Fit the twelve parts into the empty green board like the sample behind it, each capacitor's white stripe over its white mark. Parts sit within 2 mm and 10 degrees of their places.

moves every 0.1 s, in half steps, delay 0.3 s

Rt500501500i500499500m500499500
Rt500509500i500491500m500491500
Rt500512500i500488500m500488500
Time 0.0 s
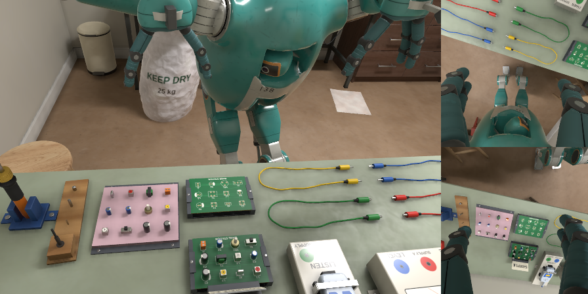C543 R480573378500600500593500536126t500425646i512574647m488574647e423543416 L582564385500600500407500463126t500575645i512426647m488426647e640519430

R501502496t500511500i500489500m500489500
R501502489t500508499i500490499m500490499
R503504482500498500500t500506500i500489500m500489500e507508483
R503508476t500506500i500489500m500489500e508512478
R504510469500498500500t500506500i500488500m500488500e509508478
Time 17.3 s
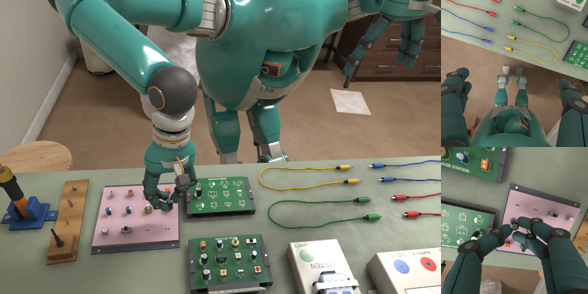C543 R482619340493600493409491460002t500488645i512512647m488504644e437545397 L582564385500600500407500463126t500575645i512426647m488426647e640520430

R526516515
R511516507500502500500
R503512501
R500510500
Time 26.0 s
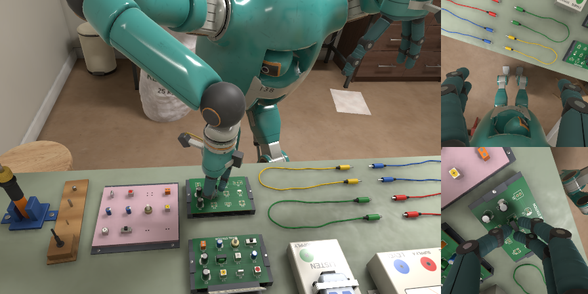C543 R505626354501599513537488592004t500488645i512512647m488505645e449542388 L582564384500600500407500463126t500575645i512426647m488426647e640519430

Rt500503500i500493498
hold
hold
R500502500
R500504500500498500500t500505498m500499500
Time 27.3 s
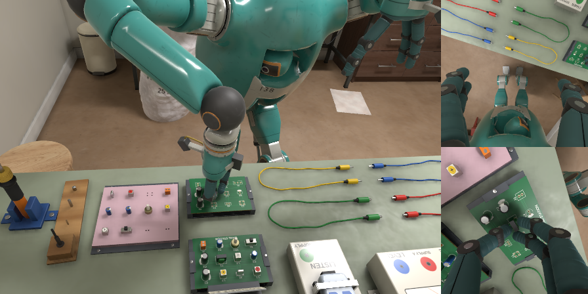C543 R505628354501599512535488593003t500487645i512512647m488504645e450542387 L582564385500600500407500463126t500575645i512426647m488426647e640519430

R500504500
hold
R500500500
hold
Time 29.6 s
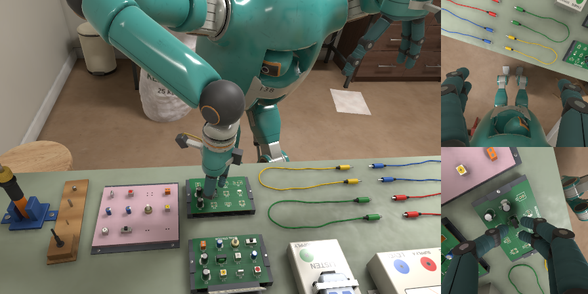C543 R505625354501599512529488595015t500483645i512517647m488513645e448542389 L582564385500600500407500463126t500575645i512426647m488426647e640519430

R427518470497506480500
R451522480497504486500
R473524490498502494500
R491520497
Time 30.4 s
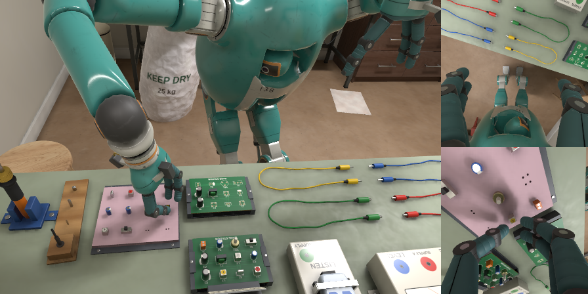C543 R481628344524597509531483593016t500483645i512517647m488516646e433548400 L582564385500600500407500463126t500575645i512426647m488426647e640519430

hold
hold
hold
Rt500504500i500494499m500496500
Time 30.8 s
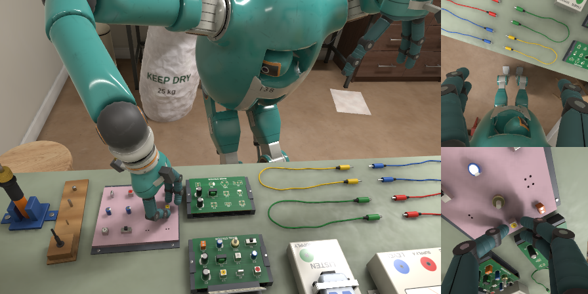C543 R481630344524597509531483594016t500483645i512517647m488516646e434548399 L582564384500600500407500463126t500575645i512426647m488426647e640519430

hold
Rt500504500i500494499m500496500
Rt500504500i500495500m500496500
Rt500504500m500496500
Rt500499500i500501500m500496500
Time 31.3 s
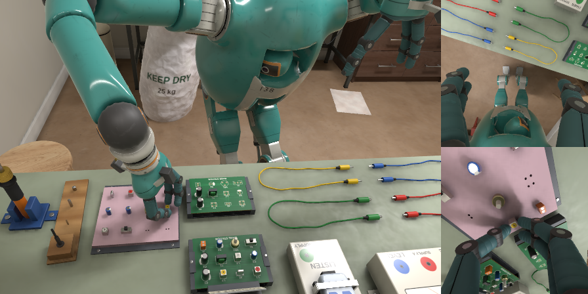C543 R481631344524597509531483594009t500486645i512512646m488513646e434548399 L582564385500600500407500463126t500575645i512426647m488426647e640519430

Rt500499500m500496500
Rm500496501
Rt500503499i500498499m500500499
Rt500506498i500495499m500498499
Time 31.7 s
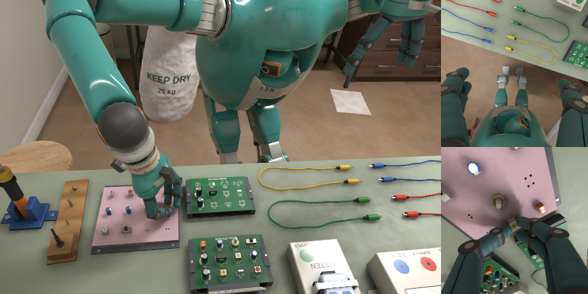C543 R481630344524597509531483594005t500487646i512511647m488508646e434548399 L582564385500600500407500463126t500575645i512426647m488426647e640519430

R500498500i500494498m500498498
R500490500t500505498
R500480500
R502472499
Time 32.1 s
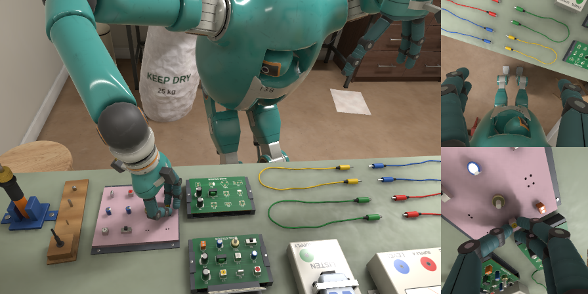C543 R481630344524597509531483594003t500489645i512511646m488506646e434548399 L582564385500600500407500463126t500575645i512426647m488426647e640519430

R511468501502502499500i500494498
R527466504503504501500
R551470506503506501500
R575478509504508501500
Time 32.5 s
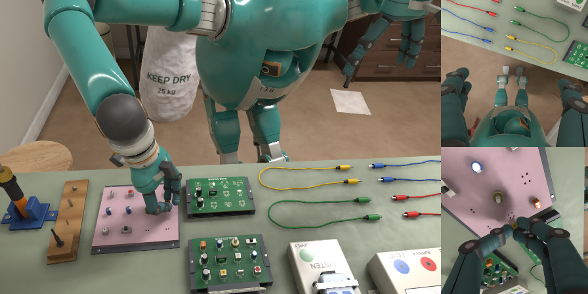C543 R482626344524597509531483593001t500490645i512511647m488505645e433548400 L582564385500600500407500463126t500575645i512426647m488426647e640519430

R587488507506510500500
R583500508504510501500e540488468
R561508507503508501500e533498472
R535514505503506501500
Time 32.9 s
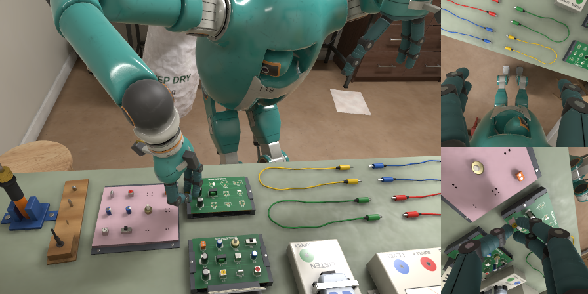C543 R494620345524596511536481591001t500490645i512511647m488505645e436545397 L582564385500600500407500463126t500575645i512426647m488426647e640519430

R515514501
R504516501
R500516500
R500514500499500498500
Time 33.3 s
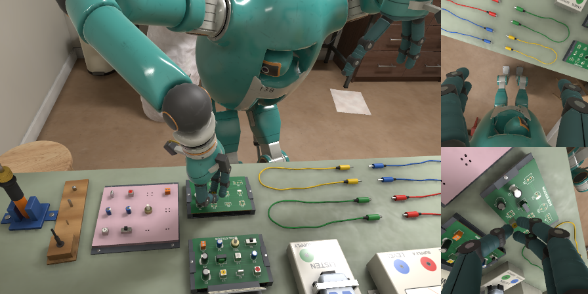C543 R506622346524596512541479589001t500490645i512511647m488505645e444544391 L582564384500600500407500463126t500575645i512426647m488426647e640519430

R500510500
R500508500
R500506500
R498504501
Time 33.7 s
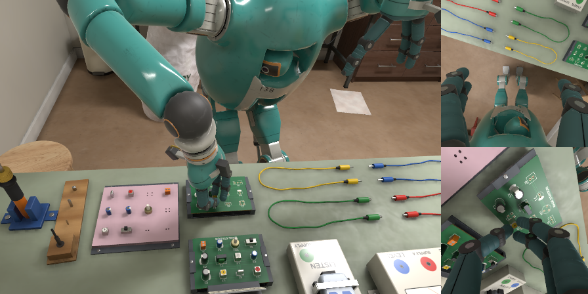C543 R506625346524596512541479589001t500490645i512511647m488505645e444544391 L582564384500600500407500463126t500575645i512426647m488426647e640519430

hold
R500502500
hold
hold
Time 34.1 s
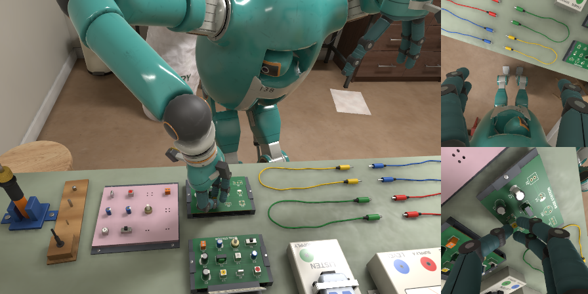C543 R506626346524596511541479589001t500490645i512511647m488505645e444544390 L582564384500600500407500463126t500575645i512426647m488426647e640519430

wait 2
R500502500500498500500
R500504500500496500500
R500504500
R500504500
R500504500
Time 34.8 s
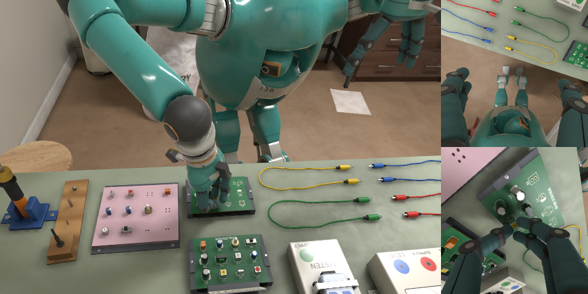C543 R506626346524596512540479589001t500490645i512511647m488505645e445544390 L582564385500600500407500463126t500575645i512426647m488426647e640519430

R500504500
R500504500t500503499i500493497
R500504500
R500504500
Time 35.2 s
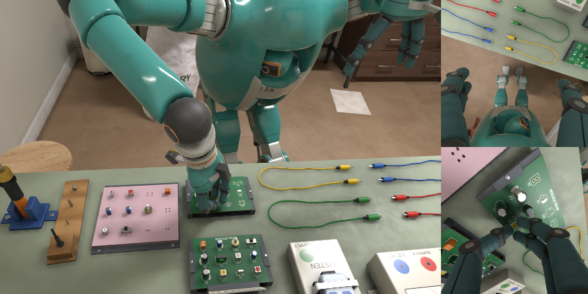C543 R506627346524596512540479589001t500490645i512511647m488505645e445545390 L582564385500600500407500463126t500575645i512426647m488426647e640519430

hold
R500502500
hold
hold
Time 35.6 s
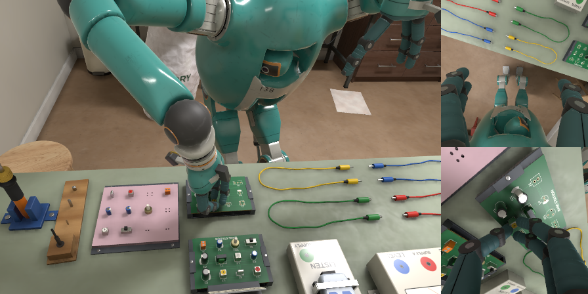C543 R506628347524596512540479589001t500490645i512510646m488505645e445545390 L582564384500600500407500463126t500575645i512426647m488426647e640519430

R500500500500488500500t500503499i500495498
R503500501500476500500t500501500i500498500
R503500501500482500500t500499500i500501500m500501500
Rt500498500i500502500m500503500
Rt500497499i500503499m500504500
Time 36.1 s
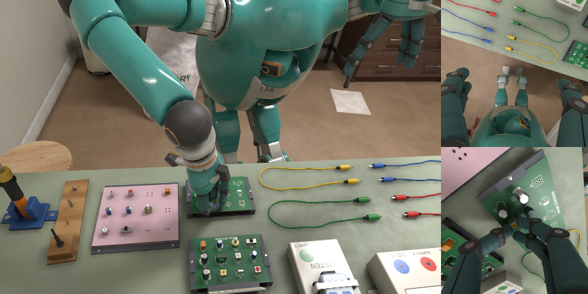C543 R506628347524596513537479591001t500490645i512510646m488505645e445545390 L582564385500600500407500463126t500575645i512426647m488426647e640519430

Rt500497500
R500496500i500502500
R500492500t500499500m500502500
R497484499i500500501m500503500
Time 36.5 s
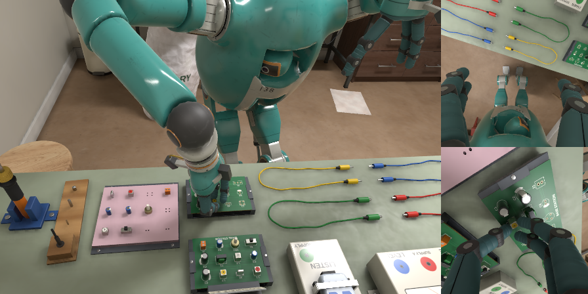C543 R506628347523596514529479593006t500487645i512513646m488507645e447545389 L582564385500600500407500463126t500575645i512426647m488426647e640519430

R495480497m500504501
R483478493499500503500m500504501
R468478487500502506500t500499501
R444482479499504509500m500502501
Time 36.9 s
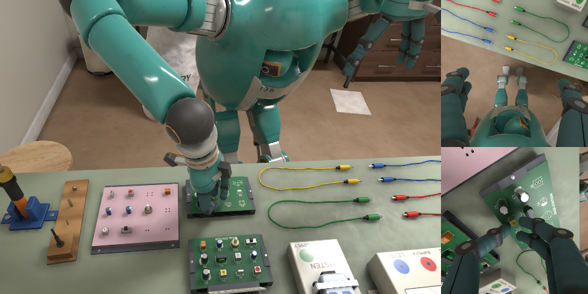C543 R506626347523596514529479593009t500486645i512514647m488510645e446544389 L582564384500600500407500463126t500575645i512426647m488426647e640519430

R425488470498506513500
R410492465497508516500
R405498462495508516500
R403504461495508516500
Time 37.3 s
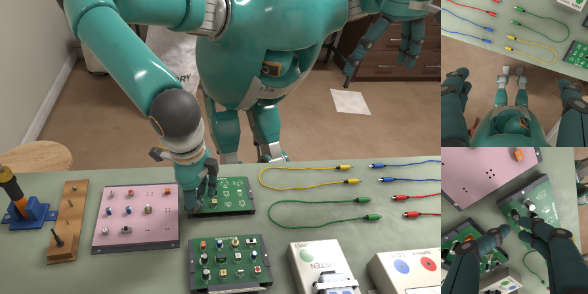C543 R496622343518597513532481593012t500485646i512514647m488513646e444544391 L582564384500600500407500463126t500575645i512426647m488426647e640519430

R408508463495506516500
R420514468496506514500e494510502
R435520475496506512500
R457522485
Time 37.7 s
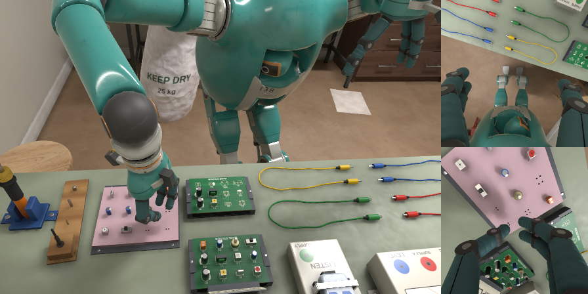C543 R478622336509599510539487591012t500485646i512514647m488514646e441544394 L582564385500600500407500463126t500575645i512426647m488426647e640519430

R480522492
R492520496499500503500
R499518498
R500516500500500500500
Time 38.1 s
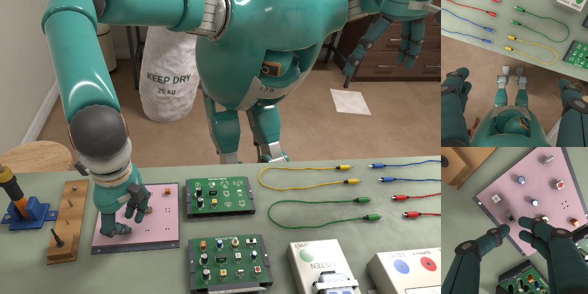C543 R463626331501600507543493590012t500485646i512514647m488514646e440546393 L582564384500600500407500463126t500575645i512426647m488426647e640519430

R500512500
R500506500
R503504501
hold
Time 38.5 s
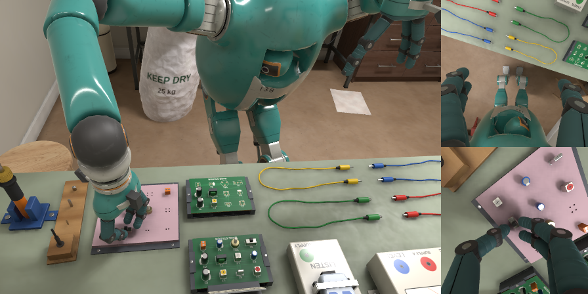C543 R463630330501600507543493590012t500485646i512514647m488514646e441547392 L582564385500600500407500463126t500575645i512426647m488426647e640519430

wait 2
Rt500506500i500495500m500496500
hold
Rt500506500i500494500m500495500
Rt500506500i500494500m500495500
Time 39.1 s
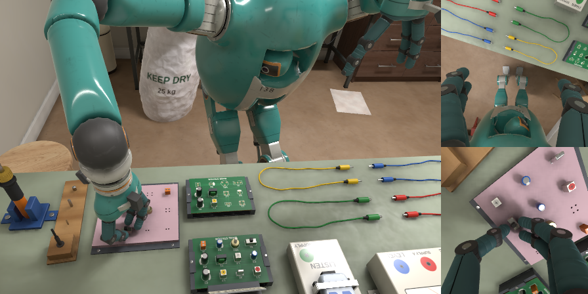C543 R463630330501600507543493590012t500485646i512514647m488514646e441547392 L582564385500600500407500463126t500575645i512426647m488426647e640519430

R499496498i500497500m500495500
R499490498t500500499i500500499m500495500
R500482500t500504498i500495498m500499499
R501472502t500506497i500493497m500499499
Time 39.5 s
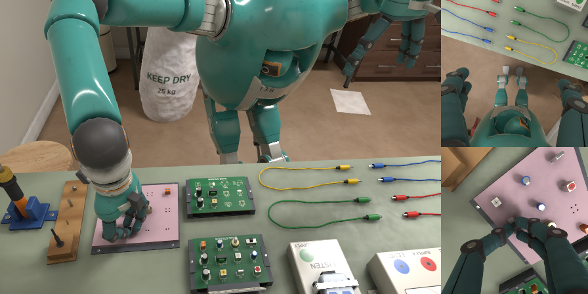C543 R463630330501600507543493590001t500491646i512509647m488509647e441547392 L582564385500600500407500463126t500575645i512426647m488426647e640519430

R508466506
R523464513m500499499
R547470527503502501500i500493497
R573478541503504501500t500505498
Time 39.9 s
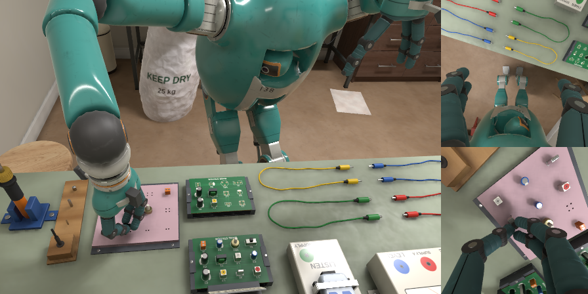C543 R463628330501600507543493590000t500492646i512508647m488505646e440546393 L582564384500600500407500463126t500575645i512426647m488426647e640519430

R591486552502504499500
R599494556502506499500
R604500558504506499500e520494485
R604502560504504499500
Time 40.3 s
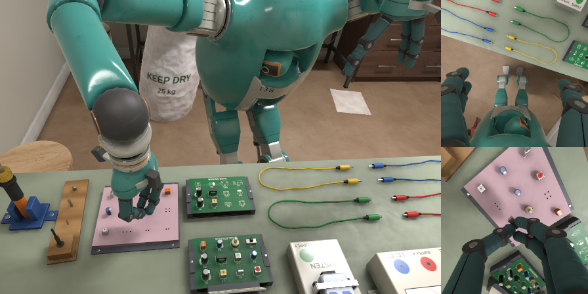C543 R473620336500600508544493589000t500493646i512508647m488505645e439544395 L582564384500600500407500463126t500575645i512426647m488426647e640519430

R602504561504504501500
R602504559504504499500
R596508554504504499500
R578514546502504499500e546494474
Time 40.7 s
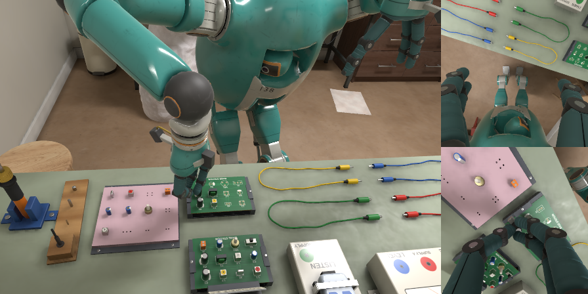C543 R495620348501600509547491588000t500493646i512508647m488505645e443542392 L582564384500600500407500463126t500575645i512426647m488426647e640519430

R558516533502504499500
R532516519
R515514508
R503514503
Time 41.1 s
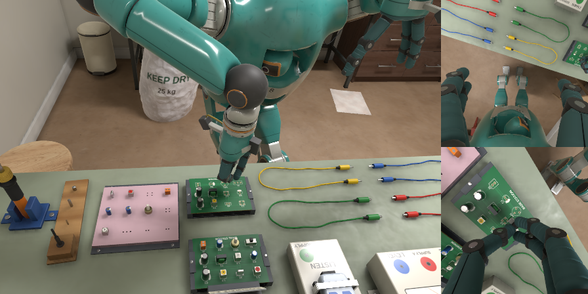C543 R515621360500599511550490586000t500493646i512508647m488505645e454539386 L582564385500600500407500463126t500575645i512426647m488426647e640519430

R500512500
R499508498
R499506498
hold
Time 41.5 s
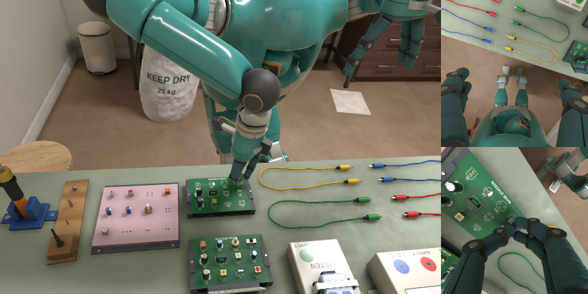C543 R520624362501599512551490585000t500493646i512508647m488505645e457539384 L582564385500600500407500463126t500575645i512426647m488426647e640519430

R500502500
hold
hold
hold
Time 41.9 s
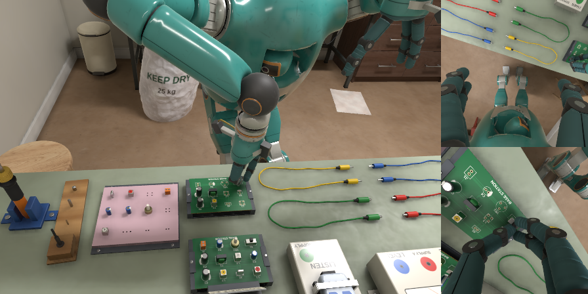C543 R520626362501599512551489585000t500493646i512508647m488505645e458539384 L582564385500600500407500463126t500575645i512426647m488426647e640519430

R500500500500502500500
R500502500500508500500
R500504500500510500500
hold
R500504500500502500500
hold
